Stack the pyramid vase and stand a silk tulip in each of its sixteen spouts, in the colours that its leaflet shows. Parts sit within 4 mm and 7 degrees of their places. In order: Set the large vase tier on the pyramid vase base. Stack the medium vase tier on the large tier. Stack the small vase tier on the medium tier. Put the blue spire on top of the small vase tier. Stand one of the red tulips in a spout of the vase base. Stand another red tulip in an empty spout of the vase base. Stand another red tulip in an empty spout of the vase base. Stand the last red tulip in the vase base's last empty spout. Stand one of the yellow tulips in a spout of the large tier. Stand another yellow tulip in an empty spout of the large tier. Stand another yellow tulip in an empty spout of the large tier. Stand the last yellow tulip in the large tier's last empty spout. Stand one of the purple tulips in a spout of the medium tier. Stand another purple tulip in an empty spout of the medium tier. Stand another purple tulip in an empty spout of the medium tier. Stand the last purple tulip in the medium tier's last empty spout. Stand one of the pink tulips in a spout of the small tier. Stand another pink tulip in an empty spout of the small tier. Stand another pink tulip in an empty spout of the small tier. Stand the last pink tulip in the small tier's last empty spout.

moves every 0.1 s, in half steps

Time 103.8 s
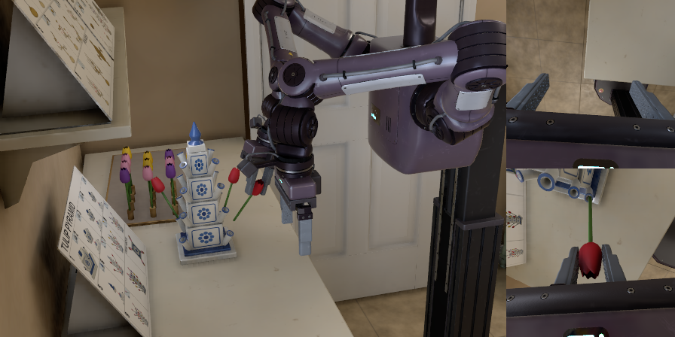C523 R493663589470595493581529550029e512561658 L513641495500600500479500598110e586556482

R498506504
hold
hold
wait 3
R500500504
R498500506
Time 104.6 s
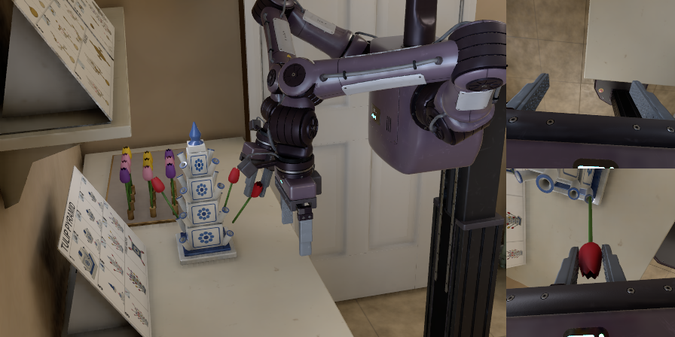C523 R493664589470595492581530550029e511561659 L513641495500600500479500598110e586556482

hold
hold
hold
R504504496498498502500
R506510490
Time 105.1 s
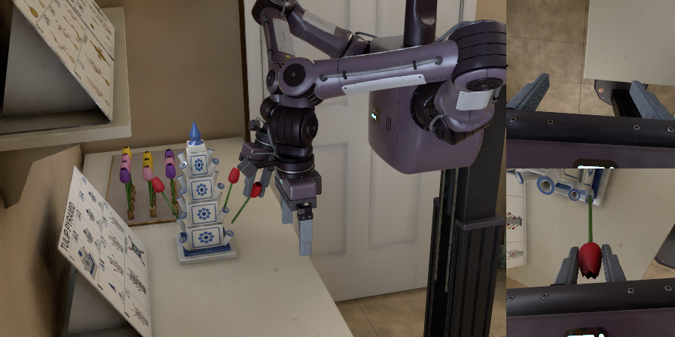C523 R492665589470595492581530550029e511562659 L513641495500600500479500598110e586556482

R504514490498498500500
R498516494496498500500e496506492
R494520502e494508496
R492522508
R490524510
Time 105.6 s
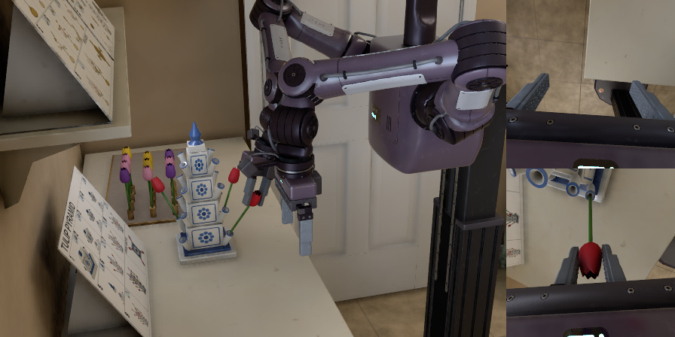C523 R491670587470595490580531551029e509564657 L513641495500600500479500598110e586556482

R488526510
R486526512
R488524512
R492518510
R494510506
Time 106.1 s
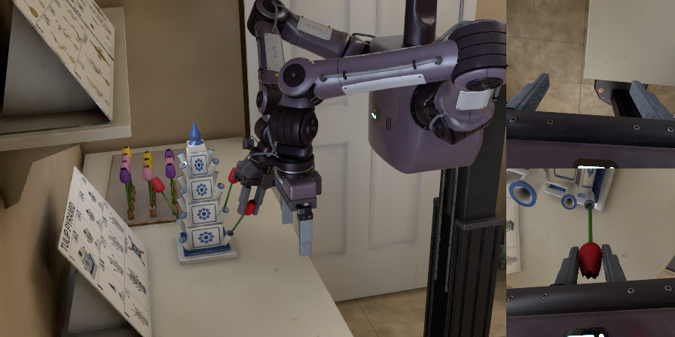C523 R488677590470595490580531551029e507569658 L513641495500600500479500598110e586556482

R498504504
hold
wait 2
R500500504500500500518
hold
hold
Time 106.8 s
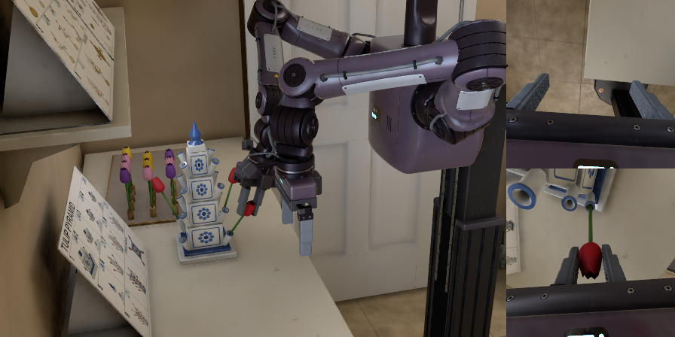C523 R487677590469595489580532551029e507569658 L513641495500600500479500598110e586556482

hold
hold
hold
R506492502
R510478504
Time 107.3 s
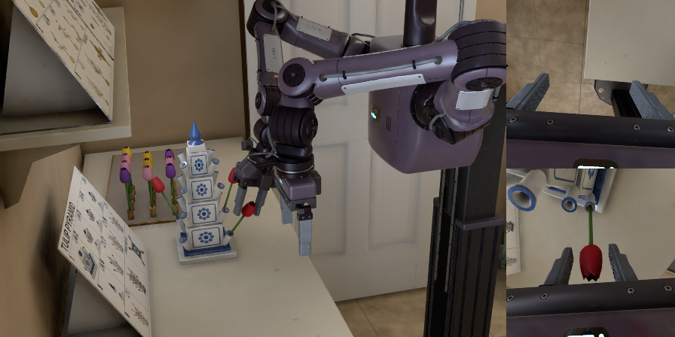C523 R488677590469595490580531551047e507569658 L513641495500600500479500598110e586556482

R514458508
R522436511e523462519
R525430519500498500500
R523436531502496502500
R516448554504490506500
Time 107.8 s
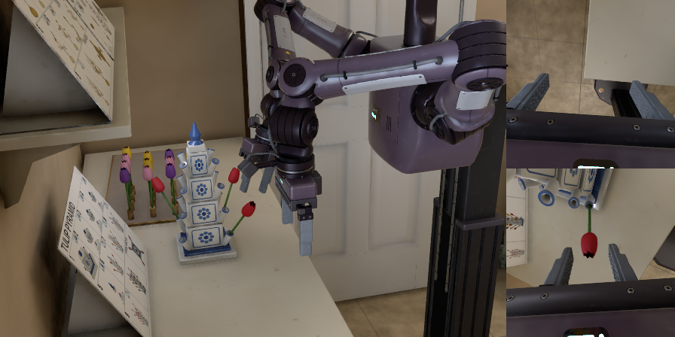C523 R493662594469594490579532552047e513560666 L514641495500600500479500598110e586556482

R504456574506480510500
R487466594510472514500
R469478611515466520500e544534619
R454492615517462521500e542572629
R443502610519462521500e544596621
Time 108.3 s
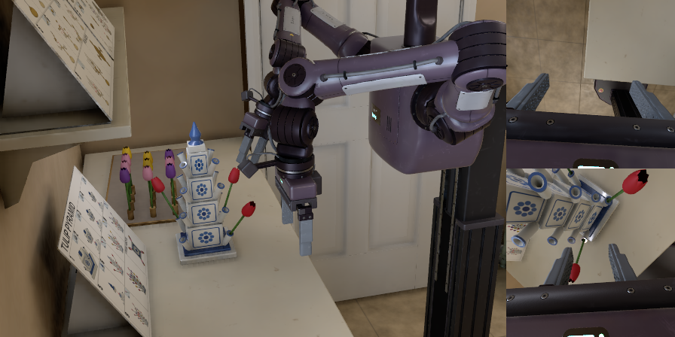C523 R487654620458590489556536575047e525566697 L514641495500600500479500598110e586556482

R437508604519464521500e553596600
R435514598521468521500e559590582
R435516592521468523500e562586564
R435516588521470523500e568578554
R437520588521470521500e563564540
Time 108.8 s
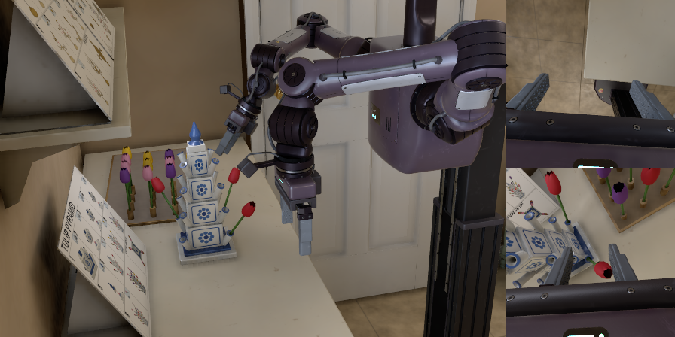C523 R469658647444582489522528594047e543591719 L513641495500600500479500598110e586556482

R437522588523470521500e563554532
R441522590525472523500
R447522588525474523500
R458518575523476521500
R472514557519480517500
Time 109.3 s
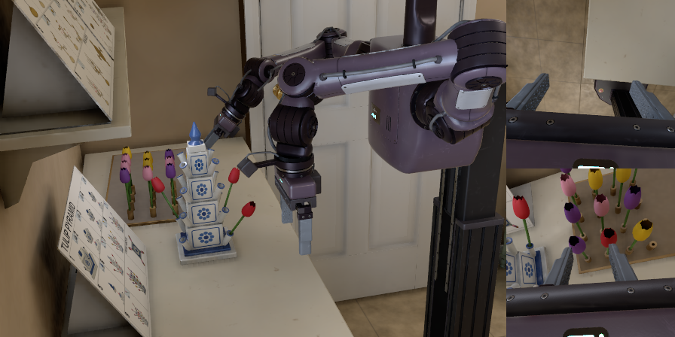C523 R453664670432572490493507599047e559603725 L513641495500600500479500598110e586556482

R483510537512486514500
R493506518508492508500
R498502508
hold
hold
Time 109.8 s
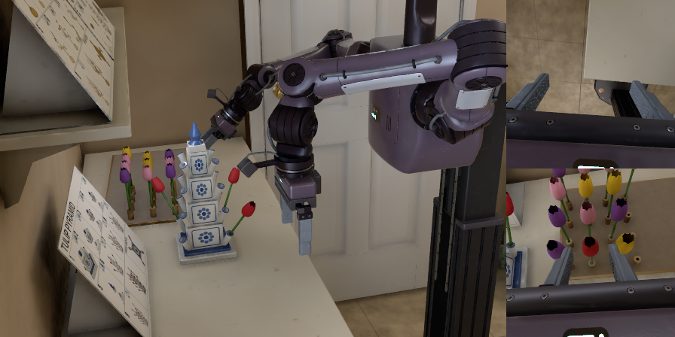C523 R451666676428569490486500599047e563605726 L513641495500600500479500598110e586556482

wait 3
R504496496
hold
R502498498
hold
hold
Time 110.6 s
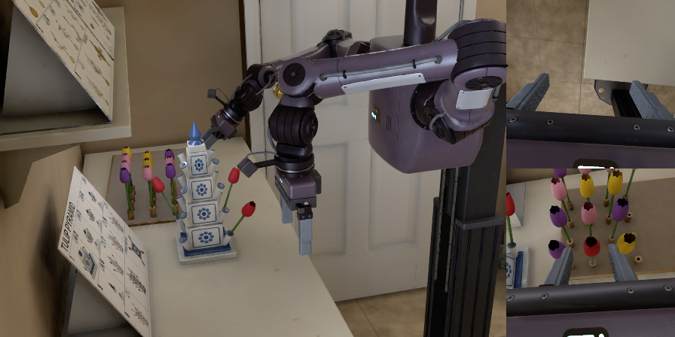C523 R451666676428569490486500599047e563604726 L513641495500600500479500598110e586556482

R500506500
R498514498500498502500
R490526498
R480536497
R476538497
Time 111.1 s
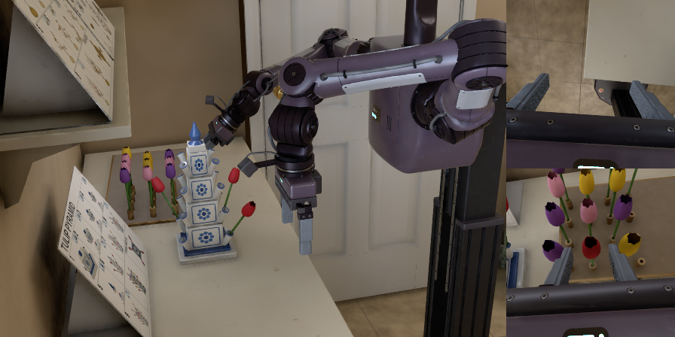C523 R448672675428568489485500599047e558603725 L513641495500600500479500598110e586556482

R480534497500500500479
R490522496
R496510498
hold
hold
